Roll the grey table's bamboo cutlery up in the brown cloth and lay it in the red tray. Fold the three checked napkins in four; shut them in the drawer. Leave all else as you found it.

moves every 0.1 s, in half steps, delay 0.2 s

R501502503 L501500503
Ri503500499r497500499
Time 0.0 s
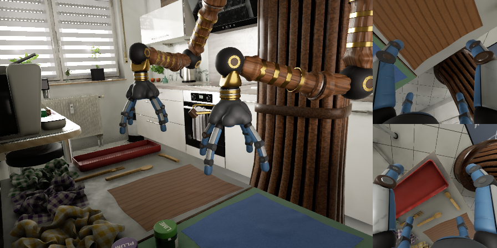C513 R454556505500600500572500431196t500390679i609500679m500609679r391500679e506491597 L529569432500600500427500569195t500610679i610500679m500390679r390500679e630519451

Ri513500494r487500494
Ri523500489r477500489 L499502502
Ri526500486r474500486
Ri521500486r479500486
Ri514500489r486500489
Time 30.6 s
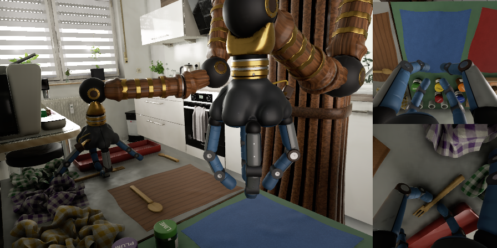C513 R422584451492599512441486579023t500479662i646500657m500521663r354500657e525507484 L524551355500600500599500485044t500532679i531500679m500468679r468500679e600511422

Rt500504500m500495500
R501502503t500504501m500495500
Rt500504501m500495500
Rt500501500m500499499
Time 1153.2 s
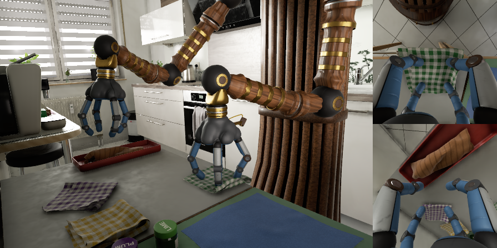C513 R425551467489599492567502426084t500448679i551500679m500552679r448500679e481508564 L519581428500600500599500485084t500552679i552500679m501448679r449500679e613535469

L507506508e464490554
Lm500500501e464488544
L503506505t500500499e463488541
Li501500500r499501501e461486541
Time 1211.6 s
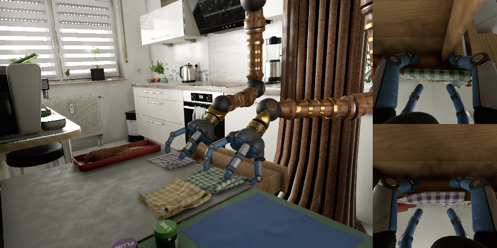C513 R490586479438564454506446416108t500436679i563500679m500563679r436500678e592534600 L524586433439564455579554470104t500562679i562500679m500438679r438500679e672533471

R493500496 L493498496
R494500499 L494500499
R498502502
hold
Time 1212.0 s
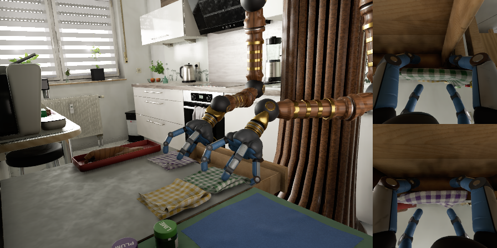C513 R488586477438564454506446416108t500436679i563500679m500563679r436500678e591535598 L522586432439564455579554470104t500562679i562500679m500438679r438500679e670533473

hold
Rt500502500i498500500m500498500r502500500
R502500502t500504500i495500500m500495500r505500500 L502500502
Rt500502500i498500500m500498500r502500500
Rt500504499i495500499m500495499r505500499
Rt500502500i498500500m500498500r502500500 Lt500497500i498500500m500503500r503500500
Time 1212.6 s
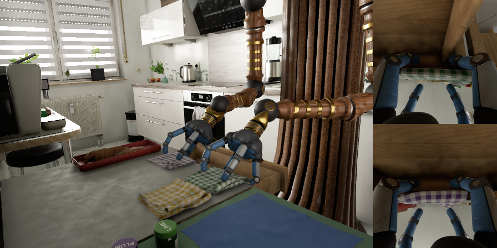C513 R488586477438564454506446416104t500438679i562500679m500562679r437500679e591535598 L522586432439564454579554470104t500562679i562500679m500438679r438500679e670533473

R502500502t500503500i497500500m500497500r503500500 L501498504i496500500m500504500r504500500
Rt500506499i492500499m500492499r508500499 Lt500494499i491500499m500509499r509500499
R502500502t500501500i500500501m500500501r500500501 L503498503t500497500i496500500m500504500r503500500
R501500504t500504500i495500500m500495500r505500500 L503498505t500497499i496500499m500505499r505500499
R507498508t500501501i500500501m500500501r500500501 L507498508t500492499i490500498m500510498r511500498
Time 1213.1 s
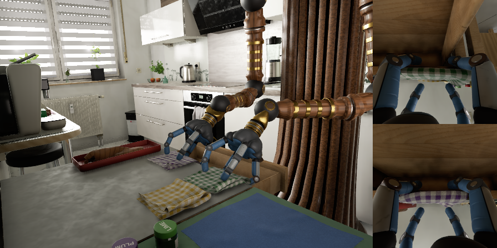C513 R489586477438564454506446416091t500444678i555500678m500555678r445500678e591535598 L522586432439564454579554470094t500557678i556500678m500444678r444500679e670533473

R510498510t500502499i496500499m500496499r504500499 L510498510t500487497i483500496m500517495r518500495
R512498511t500507499i489500498m500489498r511500498 L512498511t500488497i484500496m500516496r516500496
R512498511t500508498i488500497m500488497r512500497 L512494511t500489498i485499496m500513497r512500497
R510498510t500511497i484500496m500485496r515500496 L512492511t500490498i487498497m500508499r508500499
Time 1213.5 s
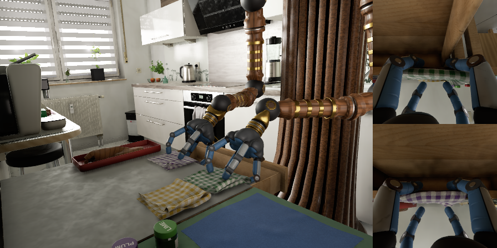C513 R490585479439564454506446416087t500446678i553500678m500553678r447500678e592535600 L524586433439564455579554470072t500549677i548501677m500457675r458500675e671533472

R509496508t500511497i484501495m500486496r514500496 L509492508t500492499i490498498
R507496508t500506499i492501498m500493499r507500499 L505494505t500496500i494499499m500502501r502500501
R505494505t500505500i492501499m500495500r505500500 L507492508t500496500i491499498m500503500r503500500
R505492507t500505500i490501498m500495500r505500500 L509492508t500497501i493499499m500502501r501500501
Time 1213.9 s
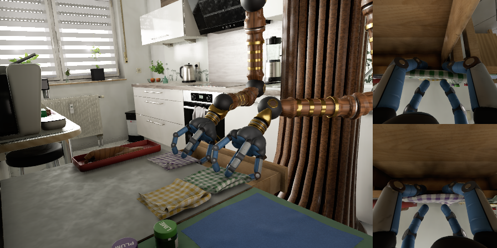C513 R492585480439564454506446416056t500460675i539499676m500535674r464500674e593534602 L526584435439564454579554470052t500538675i539501676m500467674r467500674e674532471

R507492508t500506499i487501496m500493498r507500498 L507490508t500496499i491498497m500503500r502500500
R507492508t500506499i485502494m500493498r507500498 L507492508t500496500i490498497m500503500r503500500
R503498505t500505499i491501497m500494499r506500499 Lt500496500i494499499m500504500r504500500
R502500502t500504499i495500499m500495499r505500499 L502502502t500495499i494500499m500506499r506500499
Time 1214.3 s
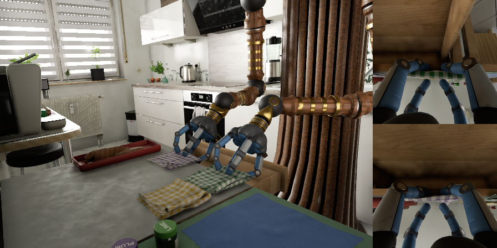C513 R493583481438564454506446416044t500466675i530499674m500529673r470500673e594534603 L527582436438564454579554470046t500535676i532501675m500469674r469500674e675532470

R502500502t500504500i496500500m500496500r504500500 L503500505t500494498i493500498m500507498r507500498
R503500505t500503500i496500500m500496500r504500500 L503498505t500496499i495500499m500505499e493500496
R503498505t500503500m500496500 L503498505t500496500i496500499m500504499r504500499
R503498505t500504499i496500499m500496499r504500499 L503498505t500497500i496500499m500504499r504500499
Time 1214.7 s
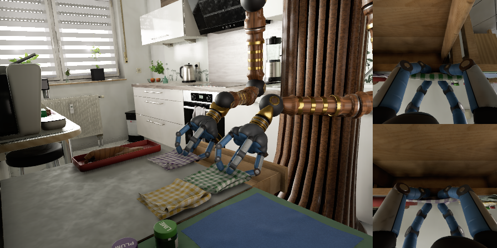C513 R494582481438564454506446416031t500472674i522500672m500523673r477500673e594534604 L527582436439564454579554471031t500528674i524500673m500477673r477500673e676532469

R503500505t500504500m500496499r504500499 L503498505t500496499i495500499m500504499r504500499
R503500505t500503500i496500500 L503498505t500496499i495500499m500505499r505500499
R503500505t500503500m500497500r503500500 L503498505t500496499i496500499r504500499
R503498505t500503500i497500500m500497500r503500500 L503498505i497500499m500504499r504500499
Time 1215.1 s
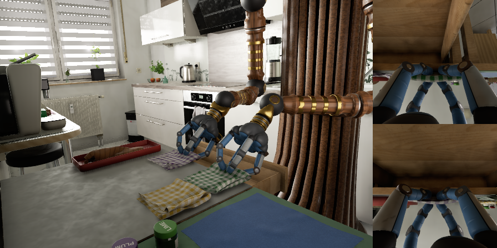C513 R494582482438564454506446416023t500476674i519500671m500519672r481500672e594534604 L528582436439564454579554470024t500524674i520500672m500481672r481500672e676532469

Rt500503500i497500500m500497500r503500500 L503498505t500497500i497500500r503500500
R503500503t500503499i496500499m500497499r504500499 Li497500500m500503500r503500500
Rt500503499i496500499m500496499 L503500505t500498500
R503500505t500499502i501500502m500501502r498500502 L503498505t500499501m500501501r501500501
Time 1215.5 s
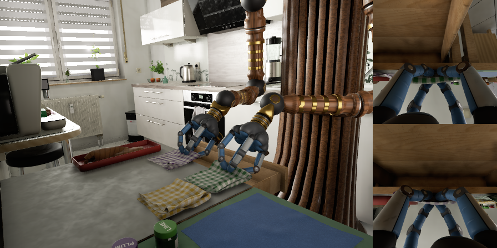C513 R495581482438564454506446416017t500479674i515500672m500515672r484500672e594534605 L528581437439564454579554470016t500520674i516500672m500485671r485500671e677531468

Rt500495503i506501504m500506504r493500504 Lt500503502i504500503m500496503r496500503
R503500505t500496503i505501503m500505503r494500504 L503500505t500503503i505499504m500495504r495500504
Rt500499501i503500502m500503502r497500502 L503500505t500502502m500496503
R503500505r500500501 L503500503i501500501r499500501
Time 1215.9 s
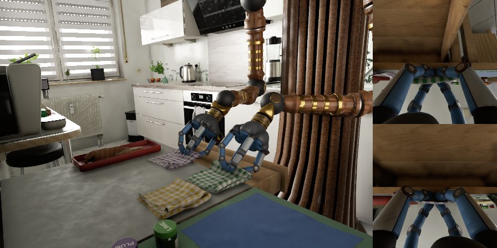C513 R495581482438564454506446416021t500478676i517500674m500518674r481500674e595534605 L529581437439564454579554470017t500521675i517500673m500484674r484500673e677531468

Rm500499500 L503500503t500498500i499500500m500501500r501500500
Rt500501500i499500500r501500500e484504488 L503500505
R503500503r501500500 L503500505i498500500
R503500505 L503502505t500499500m500502500r501500500
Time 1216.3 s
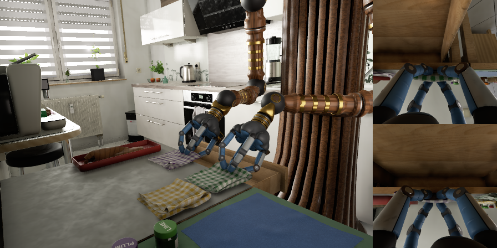C513 R496581483438564454506446416022t500477676i519500676m500519675r480500676e595533606 L529581437438564454579554470019t500521677i519500675m500482676r482500675e677531468

R503500505t500501500i499500500m500499500r501500500 Lr502500500
L503502505t500499500i499500500
R503502503i499500500r501500500 Lt500499500i498500500
Rt500501500i499500500m500499500r501500500 L503500505t500499500m500501500r501500500
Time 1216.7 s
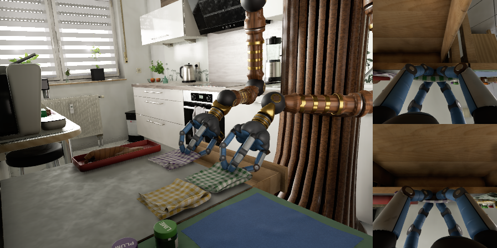C513 R496581483438564454506446416020t500479676i518500676m500518675r481500676e594533607 L530581438439564454579554470016t500520677i518500676m500483676r484500675e678531468

R503502505 Lt500499500r501500500
R501502504i499500500r501500500 Lt500498499m500502499
Rt500501500m500499500r501500500 L502502502i499500499r502500499
Ri498500500 Lt500499500r502500500
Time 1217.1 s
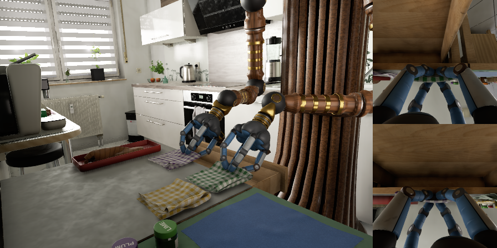C513 R497581483438564454506446416018t500480676i517500676m500517675r482500676e594533607 L530581438439564454579554470014t500518676i516500676m500484676r485500675e678531467

Rm500499500r501500500
Rt500501500m500499500r501500500 Li499500500r501500500
Ri499500499r502500500 Lt500499500
Rt500501500m500499500 Lm500501500
Rt500501500m500498500 Li498500500
Ri499500500 Lm501502500r501500500
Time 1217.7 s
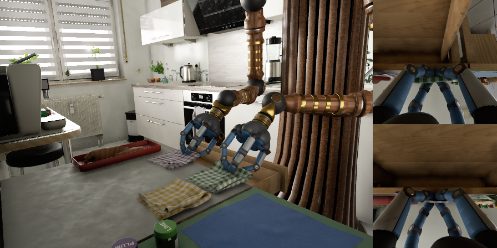C513 R497581483438564454506446416015t500481676i515500675m500516675r484500676e594533607 L530581438439564454579554470012t500517677i515500675m499485675r486500676e678531467

Rt500501500 Lt500499500
Rr501500499 Lr502500499
Rt500501500i498500500 Lt500498499i498500499
Lm501502499
Rt500501500m500498499r501500500
Lr502501499
Rt500501500
Ri498501499r501500500
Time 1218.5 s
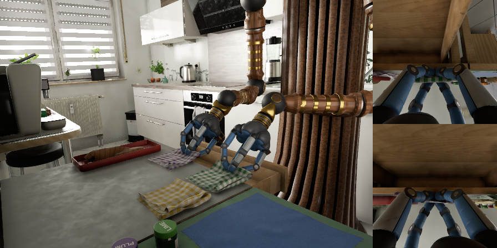C513 R497581483438564454506446416011t500483677i514499676m499514675r485500675e594533607 L530581438439564454579554470010t500516676i515501676m500486676r486499675e678531467

hold
Rt500501500r502500500
Rm501498499
hold
Rt500501499i498501499m501497499
hold
hold
Rt500501500
hold
hold
Rr502500499
Ri497501499
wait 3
R502496502500500498500 L502496502500500498500
R502490502503500497500 L502490502
R502484502503500495500 L501484504503500497500
R503480505506500493500 L503478505504500493500
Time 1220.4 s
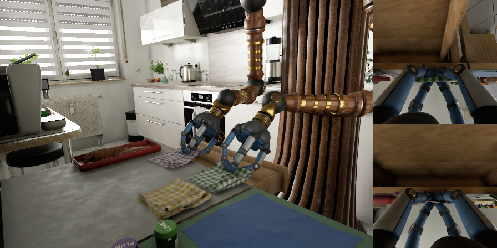C513 R497580483439565454506446416010t500484677i513499676m499514676r486500676e594533607 L530580438439565455579554471010t500516676i515501676m500486676r486499675e678531467

R503476505506500491500 L503474505506500491500
R503474505506500491500 L503472505506500491500
R503470505506500491500 L505472507506500491500
R505470507508500490500 L505470507506498491500
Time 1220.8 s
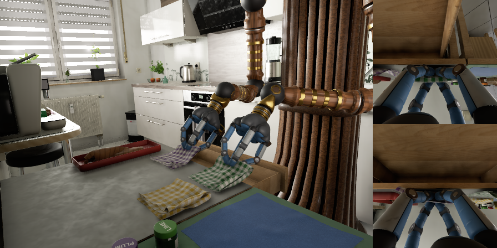C513 R498575484444571457502450414010t500484677i513499676m499514676r486500676e593534604 L531575439443571458582550473010t500516676i515501676m500486676r486499675e676532469

R505470507508502490500t500502499i497501499m501496499r503500499 L505468507506498489500e468506518
R503468507508502490500t500503499i495501498m501494498r505500498 L504466509509500488500
R504468509509500488500t500502499i496501498m501496498r503500498 L504468509509500488500i497499499m500503499r503501499
R506466509509500488500t500504498i494501497m501494497r505499497 L505466507509500488500t500497499i495499498m500505498r505501498
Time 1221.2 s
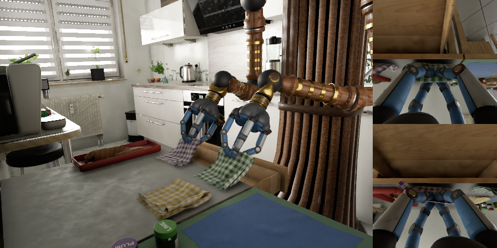C513 R499569485448577462498454411010t500484677i513499676m499514676r487500676e591534601 L532568440448576461586545476010t500516676i515501676m500486676r486499675e673532470

R506470509509500488500t500505498i492501496m501492496r507499497 L506468509509500488500t500498500i497499499m500503499r503501499
R506474511509500488500t500506497i491501495m501491495r508499496 L508474512509500488500t500497499i495499498m501504498r504501498
R506482511508500490500t500507496i489501494m501489494r510499494 L508482512506500489500i497499499m501503499r503501499
R505490513508500491500t500509496i487501493m501487493r512499493 L505490513506500491500t500496498i495499497m501505497r505501497
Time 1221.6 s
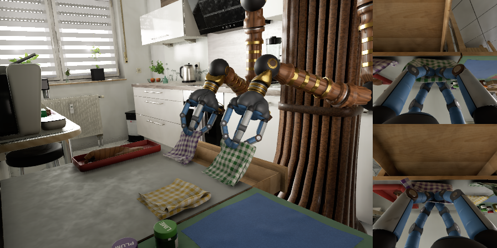C513 R500562487456583467495461408008t500485677i513499676m499513676r487501676e589535595 L534561442456583467589539478009t500516677i514501676m499487676r487499676e665534476

R502496519506500491500t500507497i490502495m501490495r509499495 L505494515504498491500t500498499i497499499m501503499r502501499
R499498526506500493500t500503499i495502498m502496498r504499498 L506496518504498493500
R497498532505500495500t500502499i497502499m502497499r503499499 L506498522503500495500
R495500534503500495500 L503500523503500495500r503501499
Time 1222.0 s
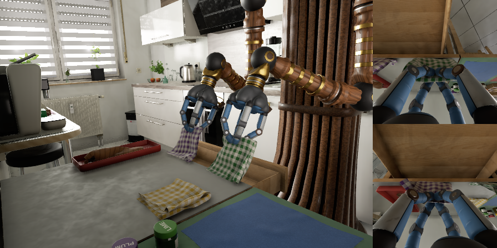C513 R501559491462588472492467406007t500486677i512498676m498512676r487501676e586535591 L535559445462588472592533480009t500515677i514501677m499487676r487499676e659535481

R491500535503500495500i496502498 L501500525503500495500
R488500536505502495500 L499500522503500495500i497499498
R489502534505502495500r504499498 L498500520503500495500
R489502530503500495500 L496500518503500495500
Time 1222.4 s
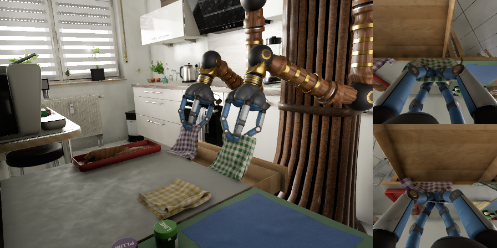C513 R499559497465590474491469405008t500486677i513498677m499513677r487501677e587535592 L536559449465590474593531481009t500516677i514501677m499486676r487499676e657535483

R488504526 L496504518503500497500
R488508526502500498500 L497508516
R491514525 L497512516500500498500
R489516524500500498500 L497514514
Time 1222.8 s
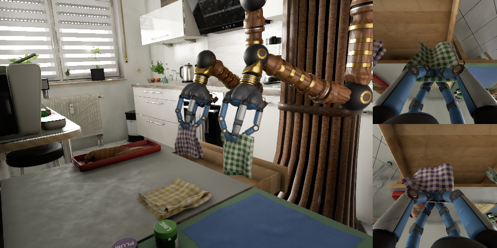C513 R497559503468592476490472405008t500486677i513498677m499513677r487501677e587535592 L535560452468592476594528482009t500516677i514501676m499487676r487499676e653535486

R487520524 L495518515502500498500
R487522524502500498500 L495522515
R490522520 L495520513
R490518516 L496518509500500498500
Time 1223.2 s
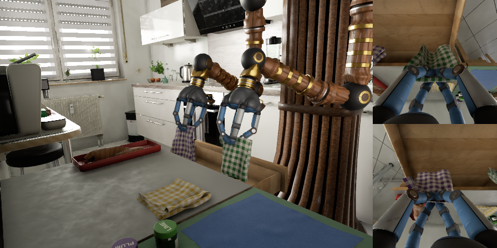C513 R494564509470593478490473404008t500486677i513498677m499513677r487501677e587535594 L534564455469592477595527482009t500516677i514501676m499487676r487499676e653535486

R491516512 L496516507
R494512509 L497510505
R497506505 L499506504
R499502504
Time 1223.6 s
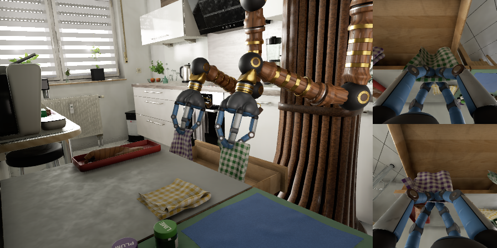C513 R492567511470593478490474404008t500486677i513498677m499513677r487501677e588535595 L533567457470593477595526482009t500516677i514501676m499487676r487499676e652535487

hold
hold
hold
hold
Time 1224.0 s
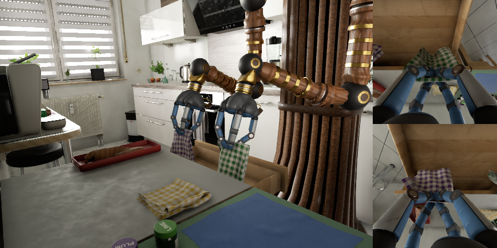C513 R492567511470593478490474404008t500486677i513498677m499513677r487501677e588535595 L533567457470593477595526482009t500516677i514501676m499487676r487499676e653535487

hold
hold
hold
hold
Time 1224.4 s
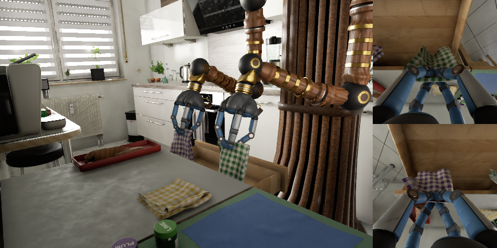C513 R492567511470593478490474404008t500486677i513498677m499513677r487501677e588535595 L533567457470593477595526482009t500516677i514501676m499487676r487499676e653535487

hold
hold
hold
hold
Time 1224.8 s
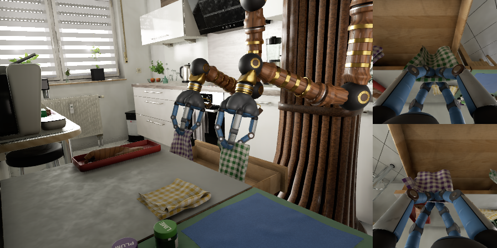C513 R492567511470593478490474404008t500486677i513498677m499513677r487501677e588535595 L533567457470593477595526482009t500516677i514501676m499487676r487499676e653535487

hold
hold
hold
hold
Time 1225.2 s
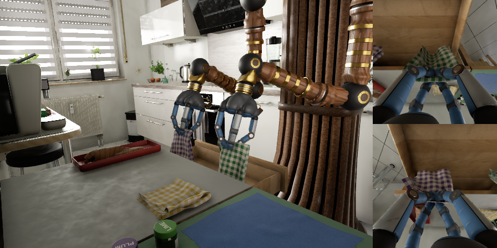C513 R492567511470593478490474404008t500486677i513498677m499513677r487501677e588535595 L533567457470593477595526482009t500516677i514501676m499487676r487499676e653535487

hold
hold
hold
hold
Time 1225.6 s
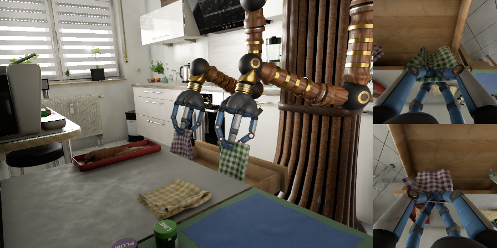C513 R492567511470593478490474404008t500486677i513498677m499513677r487501677e588535595 L533567457470593477595526482009t500516677i514501676m499487676r487499676e653535487

hold
hold
hold
hold
hold
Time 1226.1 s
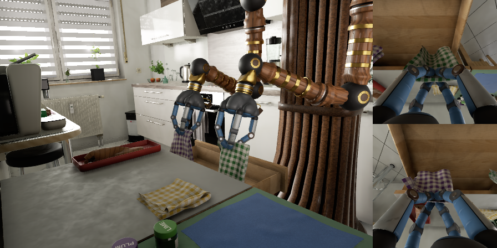C513 R492567511470593478490474404008t500486677i513498677m499513677r487501677e588535595 L533567457470593477595526482009t500516677i514501676m499487676r487499676e653535487

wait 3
R498502502 L498502502
R494502499 L495502497
R491504496498500500500 L493504494
R489506496 L491506492498500502500
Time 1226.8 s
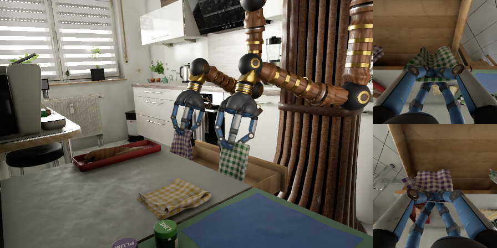C513 R492567511470593478490474404008t500486677i513498677m499513677r487501677e588535595 L532567457470593477595526482009t500516677i514501676m499487676r487499676e652535487

R487508493498500502500 L488506489497500503500
R485510493 L488508489
R485512493498500502500 L488510491500500502500
R485512493497500503500 L487510493497500503500
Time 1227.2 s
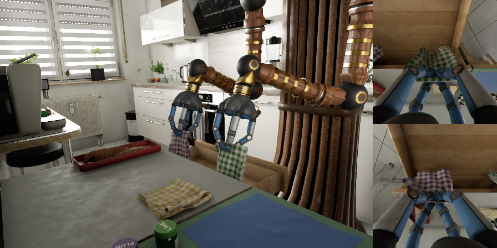C513 R489568509469592477490473404008t500486677i513498677m499513677r487501677e587535593 L530568454469592477594527482009t500516677i514501676m499487676r487499676e651535488

R487512493 L485512493
R488512491 L488514491
R486516491498500502500 L488514491498500502500
R487518493 L489516494497500503500
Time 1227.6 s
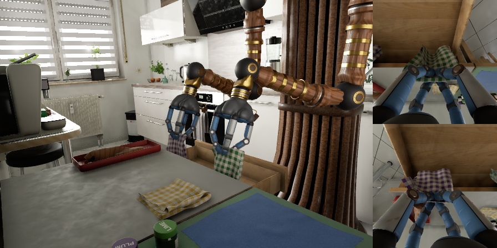C513 R485571507468592476490471405008t500486677i513498677m499513677r487501677e585535590 L526571451468591476594529482009t500516677i514501676m499487676r487499676e648535490

R494518499500500502500 L492518498
R498520502500500502500 L498520500
R502522502 L502520502
R505520505 L505518505
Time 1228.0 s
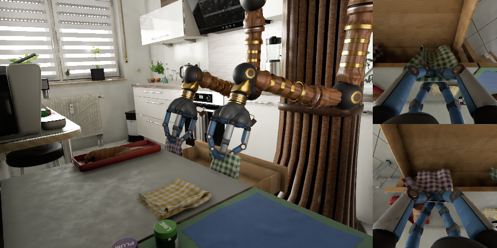C513 R483575505467591475491471405008t500486677i513498677m499513677r487501677e585535590 L524575450466591475594530481009t500516677i514501676m499487676r487499676e648535490

R510516510 L510516510500500500500
R514514513500500500500 L514514513502500498500
R516512514500500498500 L516512514
R516514514 L517512514500500498500
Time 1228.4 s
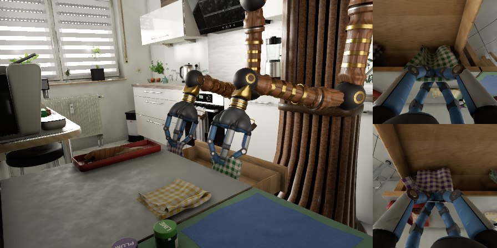C513 R484578506467591475491471405008t500486677i513498677m499513677r487501677e586535592 L525578450466591475594530481009t500516677i514501676m499487676r487499676e650535489

R516514514503500497500 L517512514501500496500
R516514514 L516512514503500497500
R514514513503500497500 L514514513503500497500
R516514514 L516514514503500497500
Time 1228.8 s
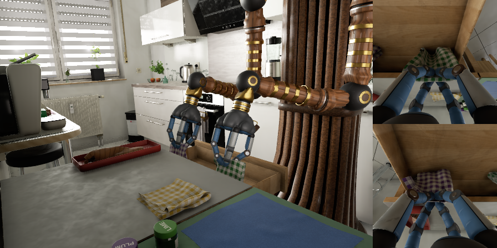C513 R488581509469592476490472404008t500486677i513498677m499513677r487501677e588535595 L529581453468592476594528482009t500516677i514501676m499487676r487499676e654535486

R516514514501500496500 L516514514503500497500
R514514513501500496500 L514512511
R512514511503500497500 L514512513503500497500
R514516511503500497500 L514514513
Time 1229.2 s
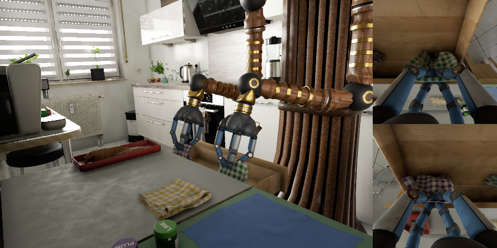C513 R491584511471593478489474404008t500486677i513498677m499513677r487501677e590535597 L532584455470593478595526483009t500516677i514501676m499487676r487499676e656535484

R514516511503500497500 L512516511503500497500e497500495
R512516511503500497500 L512516511503500495500
R512516511503500497500 L512516513
R512516513503500497500 L514516511503500497500
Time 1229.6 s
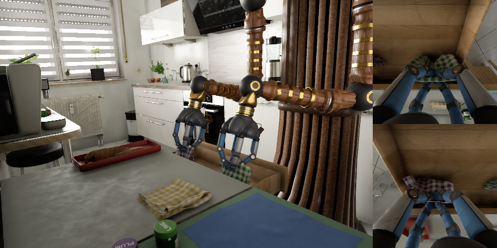C513 R493587513473594480489476404008t500486677i513498677m499513677r487501677e590535598 L535587457472594480595525483009t500516677i514501676m499487676r487499676e658535482

R512516511503500497500 L514516511503500497500
R512518511503500495500 L512516509503500497500
R512518511 L512518509503500495500
R512518511503500497500 L512518511503500495500
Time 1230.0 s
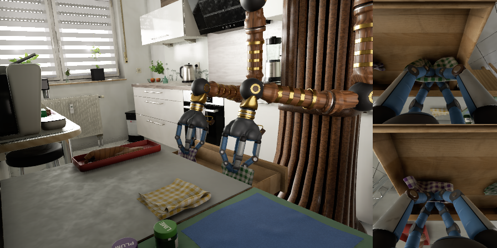C513 R496590515475595482488478403008t500486677i513498677m499513677r487501677e591534599 L537590460475595482596522484009t500516677i514501676m499487676r487499676e659535481

R512518511503500497500 L512516513503500497500
R512518511503500497500 L512516511503500497500
R512516511503500497500 L512516511503500497500
R510516510501500496500 L512516511503500497500
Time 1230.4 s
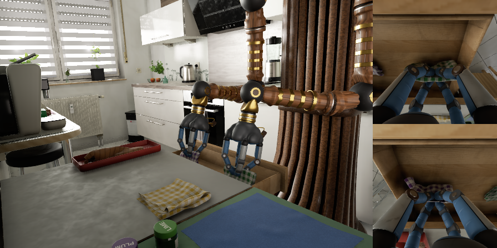C513 R499594517478596484488481403008t500486677i513498677m499513677r487501676e592534600 L540594461478596484597519484009t500516677i514501676m499487676r487499676e660535480

R510518510501500496500 L512516509501500496500
R512518513503500497500 L512518509501500496500
R512518513503500497500 L512518511503500497500
R512518511503500497500 L512516511503500497500
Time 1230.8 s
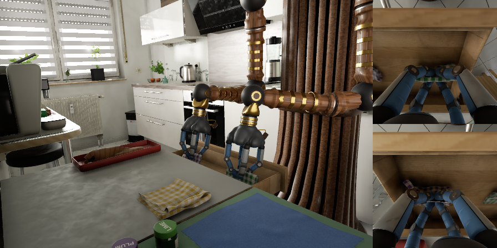C513 R501598519481597485487483402008t500486677i513498677m499513677r487501676e593534601 L543598463481597486597517484009t500516677i514501676m499487676r487499676e661535480

R512518511503500497500 L512516511503500497500
R510518510503500497500 L512518511503500497500
R510518508503500497500 L510518510503500497500
R510518508501500496500 L509518508503500497500
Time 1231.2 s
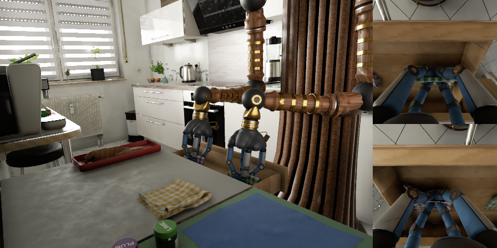C513 R504602521484598488487486402008t500486677i513498677m499513677r487501676e593534602 L546602466484598488598514485009t500516677i514501676m499487676r487499676e662534479

R509518508501500496500 L509516508503500497500
R507516508503500497500 L509514508
R505512505 L507510508500500498500
R503508505500500498500 L503508505500500498500
